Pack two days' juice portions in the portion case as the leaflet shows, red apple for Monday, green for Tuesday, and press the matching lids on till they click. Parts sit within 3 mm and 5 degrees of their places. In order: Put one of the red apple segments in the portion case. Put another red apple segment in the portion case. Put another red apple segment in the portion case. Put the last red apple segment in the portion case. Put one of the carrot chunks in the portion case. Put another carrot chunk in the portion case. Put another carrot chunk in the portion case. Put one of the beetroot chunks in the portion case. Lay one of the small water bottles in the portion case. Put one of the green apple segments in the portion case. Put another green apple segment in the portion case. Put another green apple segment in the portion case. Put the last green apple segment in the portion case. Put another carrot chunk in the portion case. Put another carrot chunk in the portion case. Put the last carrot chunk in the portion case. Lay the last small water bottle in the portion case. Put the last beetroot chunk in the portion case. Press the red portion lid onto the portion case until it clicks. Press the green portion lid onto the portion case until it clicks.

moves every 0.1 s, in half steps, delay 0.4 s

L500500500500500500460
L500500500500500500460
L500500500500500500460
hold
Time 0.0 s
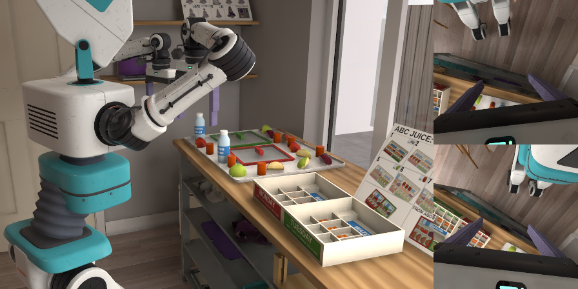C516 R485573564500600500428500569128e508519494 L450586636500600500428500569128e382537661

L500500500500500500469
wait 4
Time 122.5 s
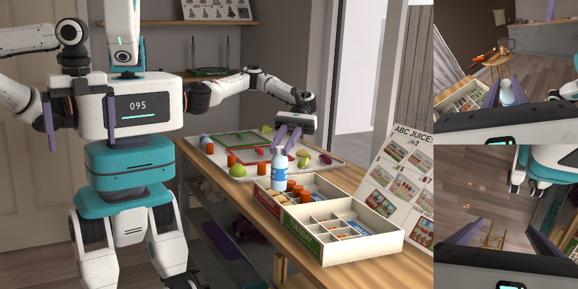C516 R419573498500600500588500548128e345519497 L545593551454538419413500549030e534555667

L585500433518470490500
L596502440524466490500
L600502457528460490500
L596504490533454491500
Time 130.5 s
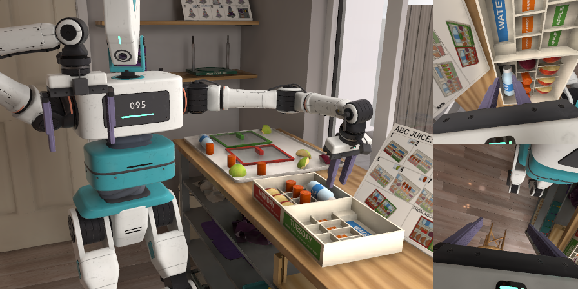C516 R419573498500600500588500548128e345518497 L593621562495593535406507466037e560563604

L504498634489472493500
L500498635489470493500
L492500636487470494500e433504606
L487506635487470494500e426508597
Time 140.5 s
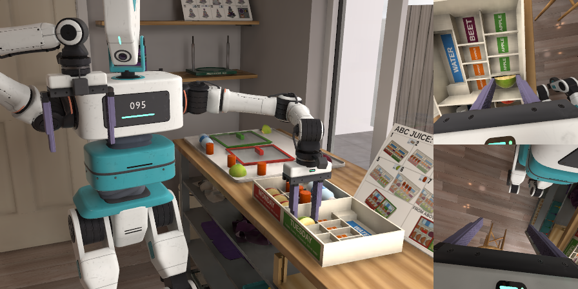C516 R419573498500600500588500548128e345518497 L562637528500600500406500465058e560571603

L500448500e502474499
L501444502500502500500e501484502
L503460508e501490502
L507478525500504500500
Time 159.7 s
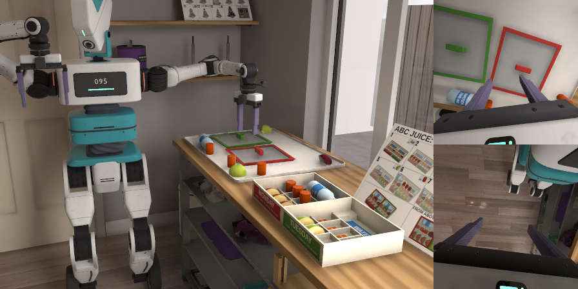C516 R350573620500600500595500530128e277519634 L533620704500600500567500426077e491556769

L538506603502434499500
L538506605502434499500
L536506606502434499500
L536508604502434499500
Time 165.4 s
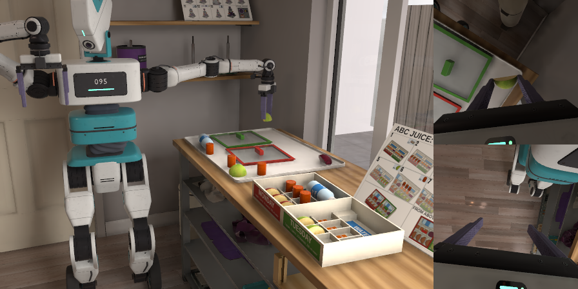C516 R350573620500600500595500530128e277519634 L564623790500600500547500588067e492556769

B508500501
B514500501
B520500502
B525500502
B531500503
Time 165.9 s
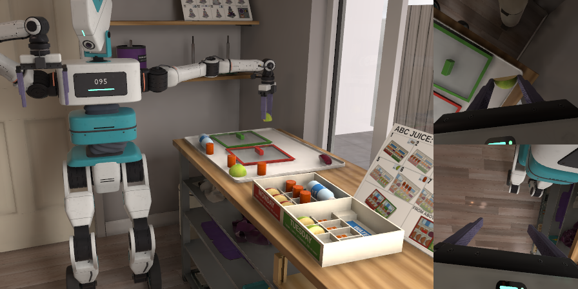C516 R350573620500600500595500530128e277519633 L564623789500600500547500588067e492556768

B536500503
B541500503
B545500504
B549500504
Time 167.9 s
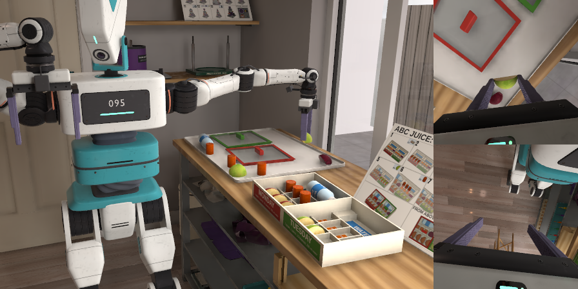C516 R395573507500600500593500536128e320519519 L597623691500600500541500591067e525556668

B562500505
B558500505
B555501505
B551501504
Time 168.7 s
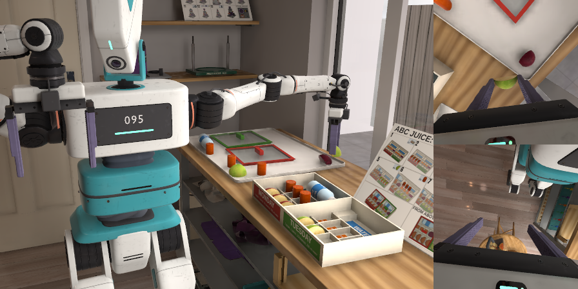C516 R420573455500600500592500540128e345519463 L615623646500600500538500592067e545556619

B528500502
B522500502
B516500502
B511500501
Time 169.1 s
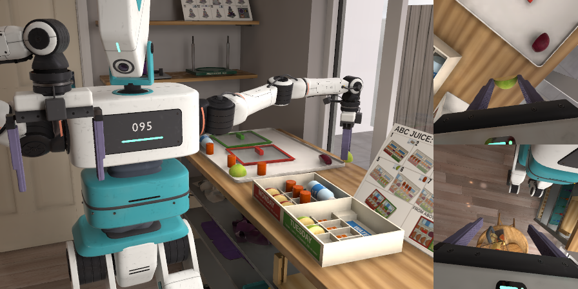C516 R427573439500600500591500540128e354519445 L621623632500600500537500593067e552556603

hold
B501500504
B500500513
B500500524
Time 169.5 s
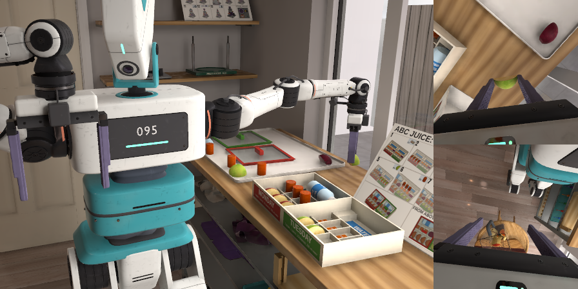C516 R432573430500600500591500541128e358519435 L625623624500600500537500593067e555556594

R502500499 L501500502 B500500534
L499500503 B500500544
L499500503 B500500554
B500500561
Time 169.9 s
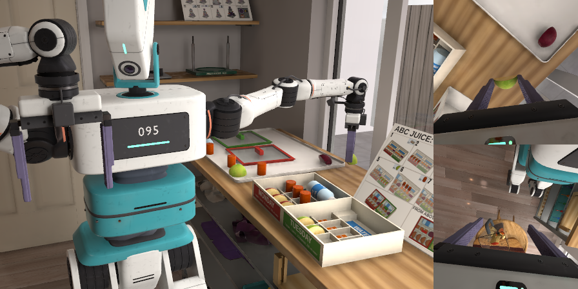C516 R435573429500600500590500543128e360519432 L622623628500600500534500594067e555556595

R502500499 L498500501 B500500567
B500500572
B500500575
L501500502 B500500576
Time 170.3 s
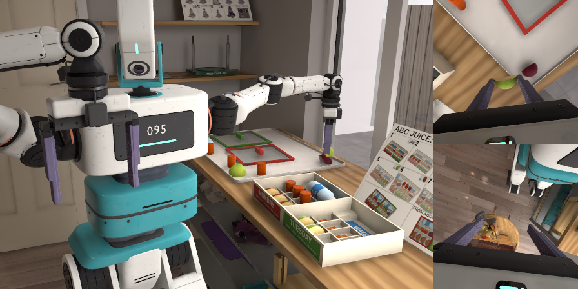C516 R449573428500600500583500556128e373518422 L604623653500600500520500598067e544556609

B500500576
B500500574
B500500570
B500500565
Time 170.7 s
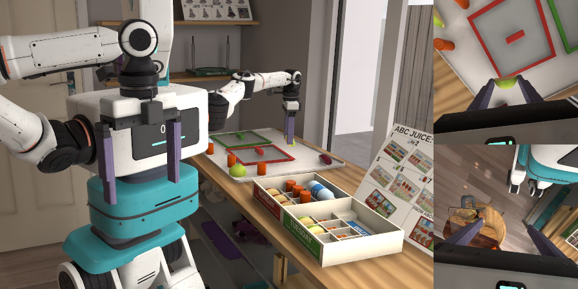C516 R470573431500600500568500573128e397518408 L571623685501600500498500600067e522556628

B500500558
B500500550
L502498499501500502500 B500500541
B500500531
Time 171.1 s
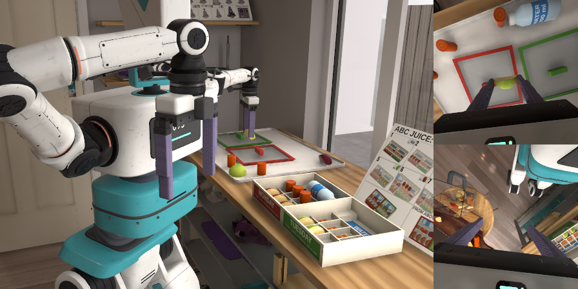C516 R489573439500600500550500587128e424518400 L531623710501600500475500597067e496557643

R499500498 L502500499 B500500520
R497500499 L501500497 B500500509
L504500499
hold
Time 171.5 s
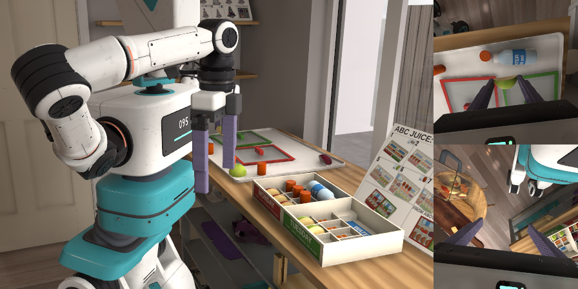C516 R501573447500600500537500593128e443518398 L502623720500600500461500592067e476556650

hold
hold
L502490495500504500500
L506480485500508500500
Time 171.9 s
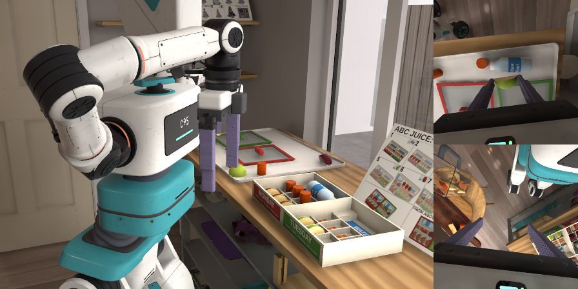C516 R502573448500600500534500594128e448519398 L498623721500600500459500591067e471556651

L511478464500522500500
L519484443500536500500
L527488419499550498500
L534488402497560499500
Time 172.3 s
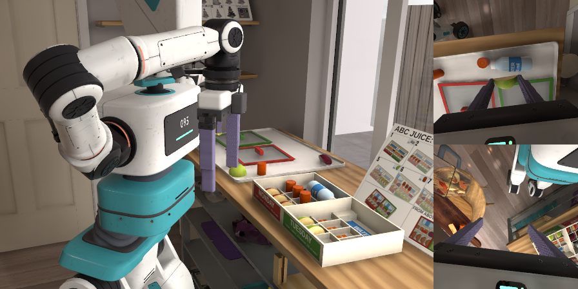C516 R502573448500600500534500594128e448519398 L499622720500600500461500592067e471556651

L536490395498566501500e447492482
L536492395498566501500e459498485
L538492394497566499500e468496486
L538492394496566499500e478502491
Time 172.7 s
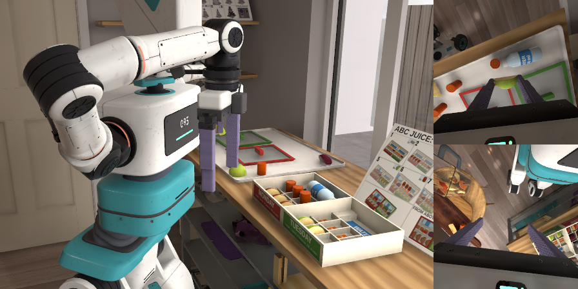C516 R502573448500600500534500594128e448518398 L503619706500600501491499600067e458551648

L538494394496566501500
L538496396498568501500
L536496395498568501500
L538496394497566499500e508508506
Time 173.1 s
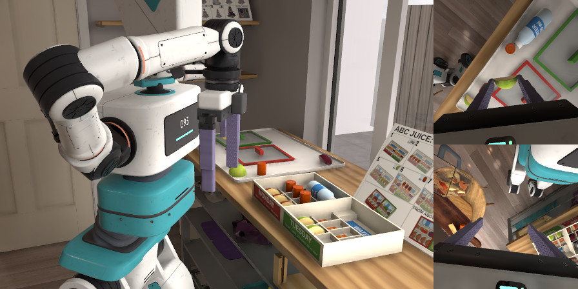C516 R502573448500600500534500594128e448519398 L511617683500600502540499591067e447549643

L538496394497566499500e516512509
L538496396498566501500e526510514
L538498394498566501500e540510518
L538498394498566501500e551510520
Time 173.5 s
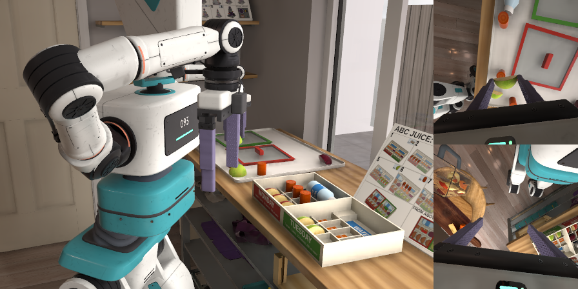C516 R502573448500600500534500594128e448518398 L518616662500600501576499565067e445548643

L538498396498566501500
L538500396497566499500
L536500395497564499500
L536500395498564501500
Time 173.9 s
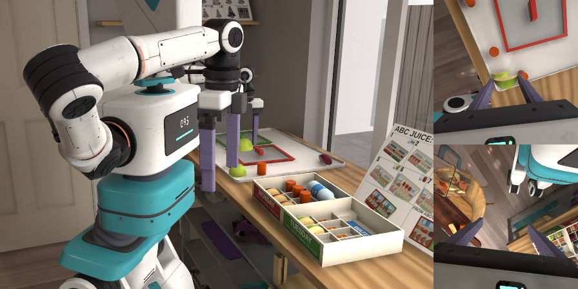C516 R502573448500600500534500594128e448518398 L527615636500600501599500513067e451550645

L536500397498566501500e613526508
L536500397498566501500
L536500395498564501500
L536502395498564501500
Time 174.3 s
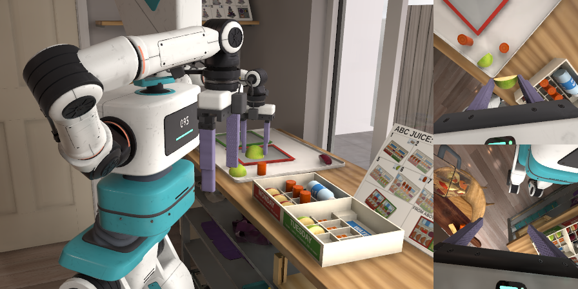C516 R502573448500600500534500594128e448518398 L535615612500600501593500463067e467552650

L538504396499564498500
L538504394499566498500
L536502395498566501500
L536502395498564501500e606528421
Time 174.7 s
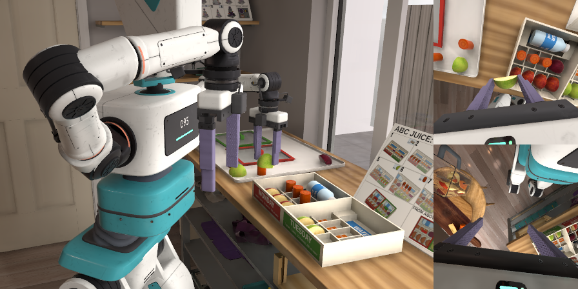C516 R502573448500600500534500594128e448519398 L543615589499600500563501422067e495558649

L536504395499564498500e595520413
L536504395499566498500e583508408
L536506395498566501500e568488415
L536506395497566499500e558480415
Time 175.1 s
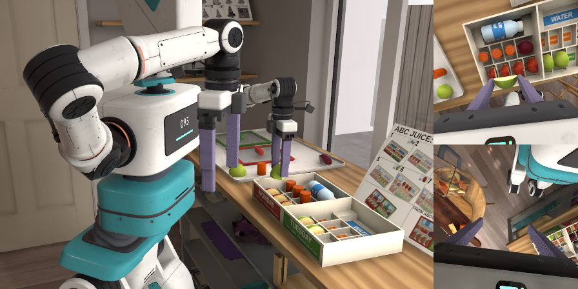C516 R502573448500600500534500594128e448519398 L551616566499600500517500401067e524567636

L536506397497564499500e550488407
L538508394497564499500
L538510394497566499500
L536510397497564499500
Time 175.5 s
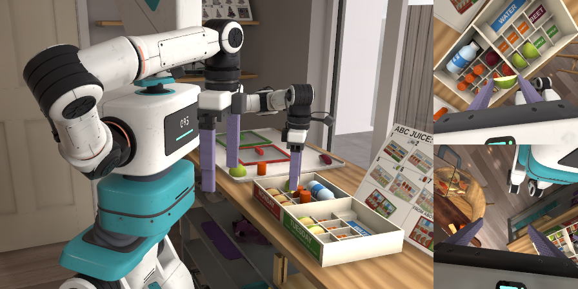C516 R502573448500600500534500594128e448518398 L559617543499600501466500406067e543569616

L533514406497558499500
L530516420497552499500
L521518444499536498500
L512516466499520498500
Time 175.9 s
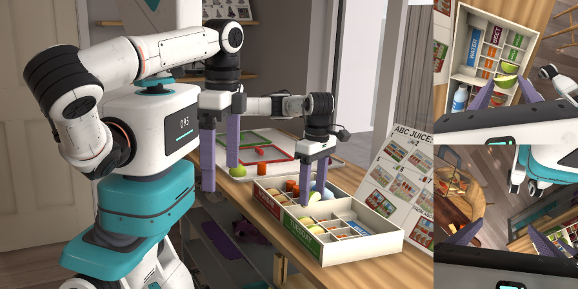C516 R502573448500600500534500594128e448519398 L566619519499600501425500434067e553567593

L507510485497508499500
L503506497
L501502502
hold
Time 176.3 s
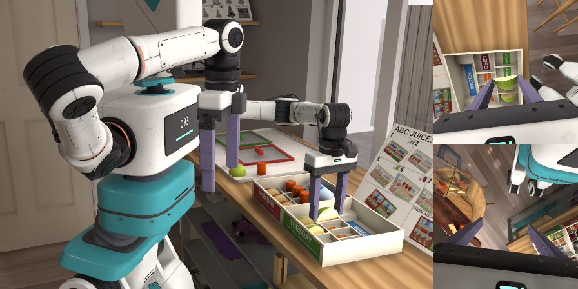C516 R502573448500600500534500594128e448519398 L572622504499600501407500463067e555568576

L500500500500500500500
L500500500
L500502500
L500512500
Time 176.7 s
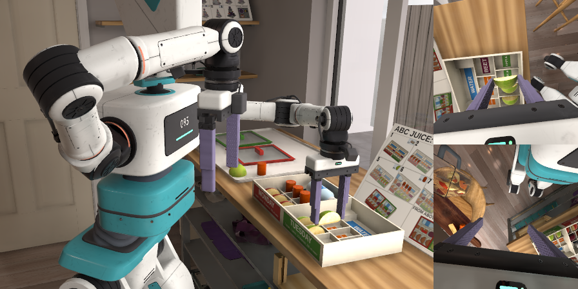C516 R502573448500600500534500594128e448519398 L572623503500600500406500465067e555568575

L498526501500502500500
L498542501
L500552500
L500550500
L498540501
L497526499
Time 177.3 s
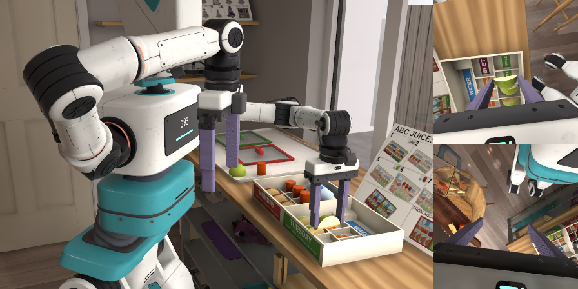C516 R502573448500600500534500594128e448519398 L572626503500600500406500465067e555570575

L498514501
L500506500
hold
hold
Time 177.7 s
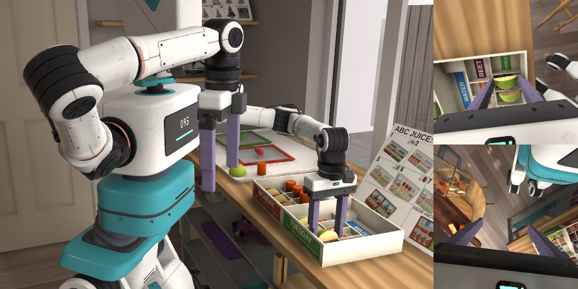C516 R502573448500600500534500594128e448519398 L572637503500600500406500466067e555575575

hold
L500500500500500500510
L500500500500500500503
L500496500
L500490500
L497488499
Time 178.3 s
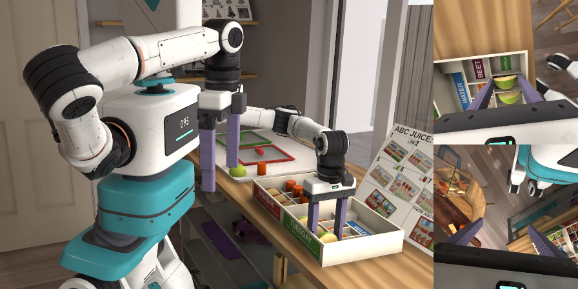C516 R502573448500600500534500594128e448519398 L572639503500600500406500466067e554576575

hold
hold
hold
hold
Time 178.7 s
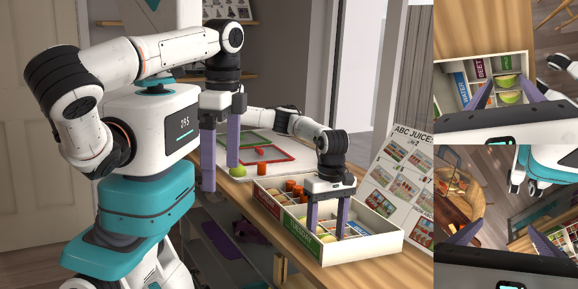C516 R503573448500600500534500594128e448519398 L572638503500600500406500466070e554575576

hold
L500500500500500500488
hold
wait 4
L497500499
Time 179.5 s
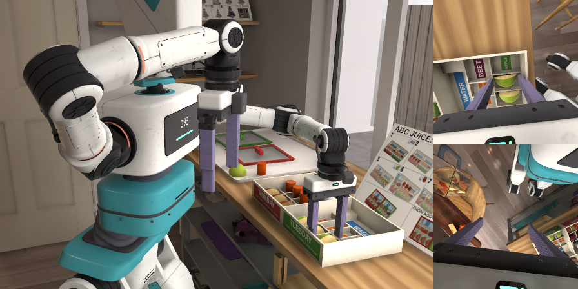C516 R502573448500600500534500594128e448519398 L572637503500600500406500466070e554575575

hold
L495500498
L493500498
L493500498
L496500499
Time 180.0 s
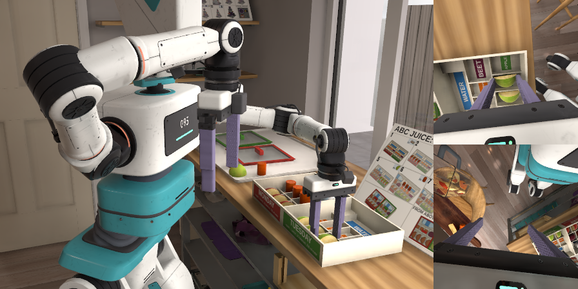C516 R502573448500600500534500594128e448519398 L572637503500600500406500466058e554575575

L497496499
L498486501
L500466500
L500448500
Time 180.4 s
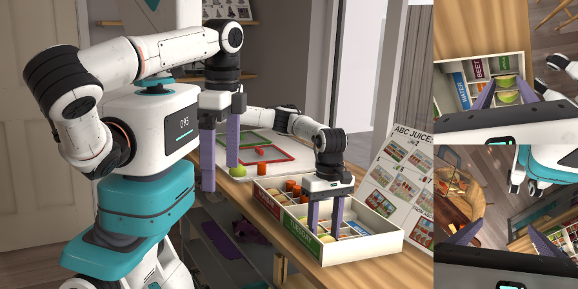C516 R502573448500600500534500594128e448519398 L570637502500600500406500466058e554575575

L501448502500498500500
L500462506500496500500
L500476523500486500500
L499484547500474500500
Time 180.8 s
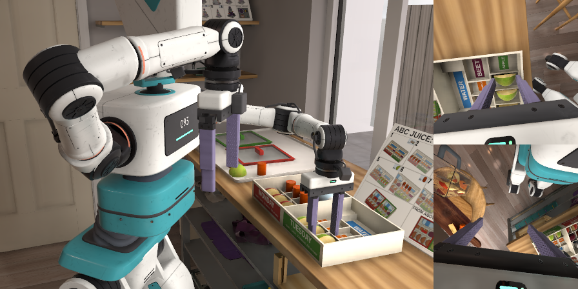C516 R502573448500600500534500594128e448519398 L570633502500600500406500466058e555573575

L495488572500458500500
L492488594501444502500
L490488607501436502500
L487488610500434500500
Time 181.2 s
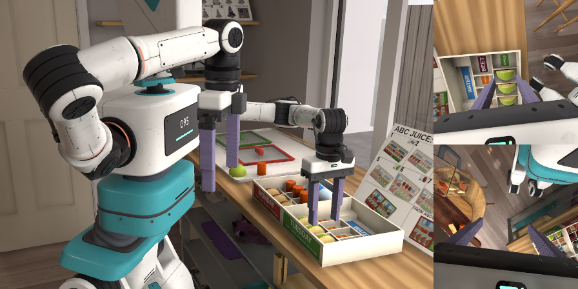C516 R502573448500600500534500594128e448519398 L570624504500600500408500461058e555569577

L483490610500434500500
L478492609501432502500
L476494608501432502500
L474496608503432501500
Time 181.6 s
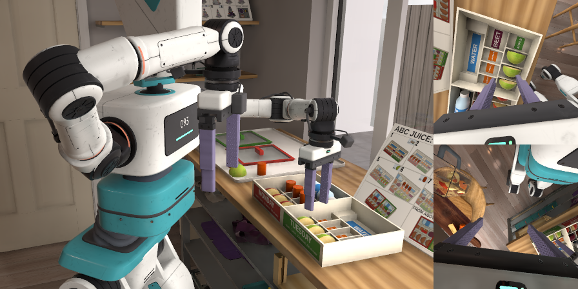C516 R502573448500600500534500594128e448519398 L569622524500600500431500428058e552569596

L471498607503432501500
L469498606501432502500
L464498603501432502500
L461500602501432502500
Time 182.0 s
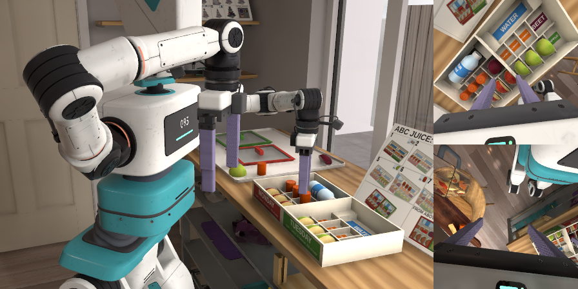C516 R502573448500600500534500594128e448519398 L564620548501600499476499403058e541568618

L458502601501434502500
L457502602501434502500
L451502599503432501500
L447504598502432499500e376482528
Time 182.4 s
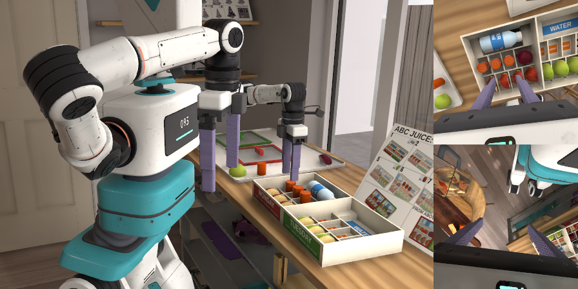C516 R502573448500600500534500594128e448519398 L558619569501600499522499402058e522566637

L444506597500432500500
L444508595501434502500
L439510595501434502500
L437512593500434500500e382486481
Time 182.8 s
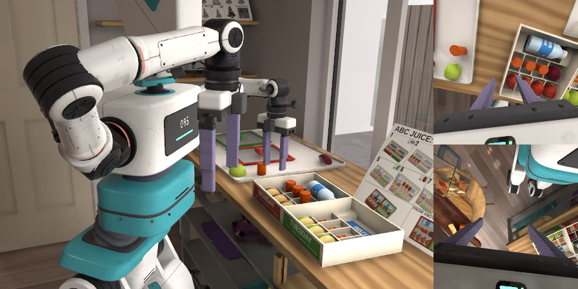C516 R502573448500600500534500594128e448519398 L547620594500600500572500431058e496560649

L437516587503436501500e395490477
L442522579503442501500e415494474
L454526562501456502500e440498478
L469526538501472502500
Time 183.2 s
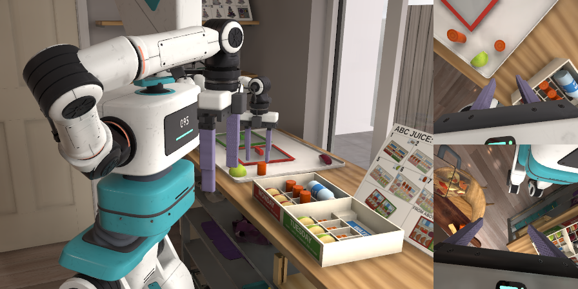C516 R502573448500600500534500594128e448518398 L535621615500600499597500477058e468556650

L484520520502484499500
L494512508
hold
L500502500
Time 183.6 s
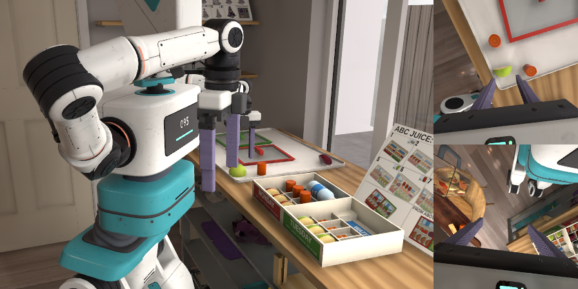C516 R502573448500600500534500594128e448519398 L523625631500600500599500517058e448555645

hold
hold
hold
L501504497500502500519
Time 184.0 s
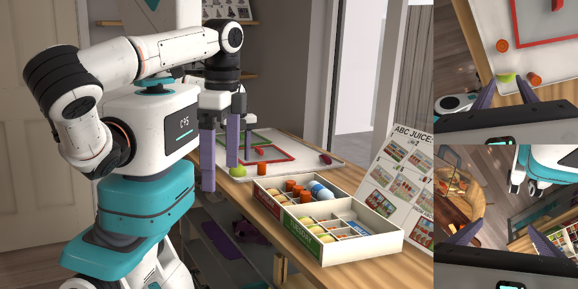C516 R502573448500600500534500594128e448519398 L520629635500600500596500527058e446555644

L501508497
L499510498500502500500
L500514500500502500500
L500524500
L500532500
L500532500
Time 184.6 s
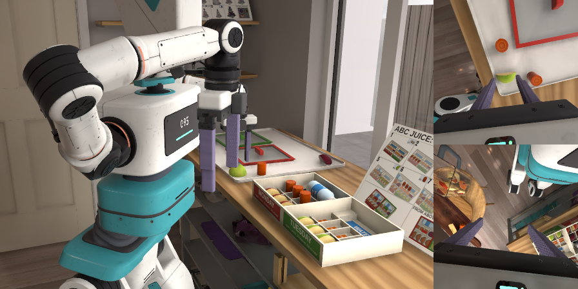C516 R502573448500600500534500594128e448519398 L520630635500600500597500526058e446555644

L500526500
L500518500
L502510499e501508502
L500504500
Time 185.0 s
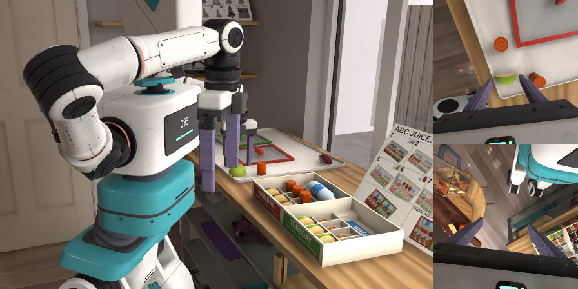C516 R502573448500600500534500594128e448519398 L520635635500600500597500525077e447555644

hold
hold
L500500500
L500500500500500500487
